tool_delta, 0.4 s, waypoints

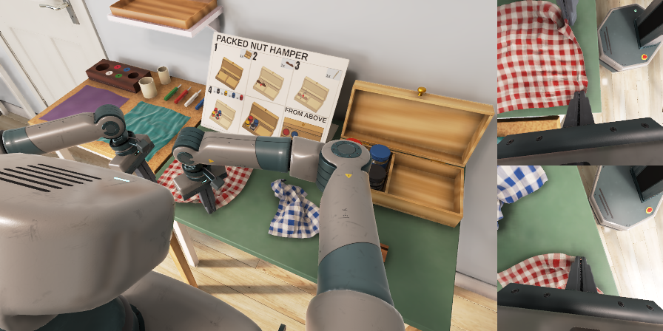R -153 775 530, 3 100 2, -83 4 -55, 2. L -330 773 607, 20 98 -8, -38 0 -93, 2. Base. Camera 1569, -4 75 66, 100 5 0

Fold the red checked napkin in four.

R501500479500500499498 L504502477500500500498 B500500500
